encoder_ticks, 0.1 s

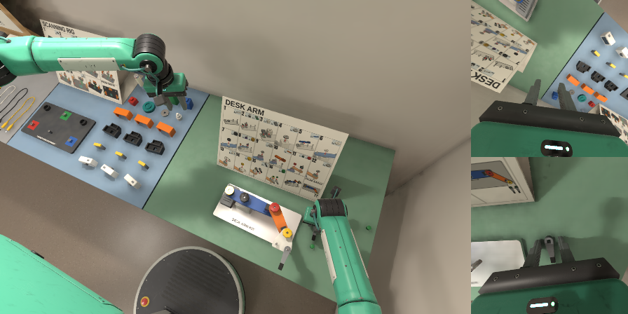R joints 30 50 -60 78 -122 64 19, 521 -419 15, 0 0 -100, 11 -99 0, 36. L joints 84 29 -96 90 -95 81 -96, 624 115 321, 0 0 -100, -39 92 0, 37. Torso joints 869. Base. Camera 291 -330 968, 34 27 -90, 43 -90 -11
2385,2613,1367,2933,656,2774,2265,36,3005,2380,956,3071,965,2969,958,37,869,0,0,2048

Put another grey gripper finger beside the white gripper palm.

2384,2611,1366,2930,654,2770,2265,36,3005,2380,956,3072,964,2969,958,37,869,0,0,2048
